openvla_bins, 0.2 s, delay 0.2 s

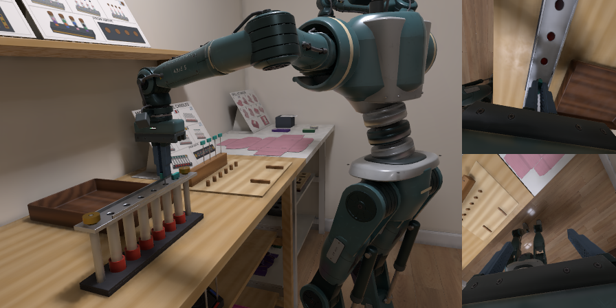R 375 -381 1346, 5 97 23, 80 -18 58, 110. L -160 40 808, 5 97 23, -92 -4 40, 7. Base. Camera 377, -5 -97 -23

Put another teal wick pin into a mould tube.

128 128 128 128 128 128 255 128 132 129 128 128 128 0 128 128 128
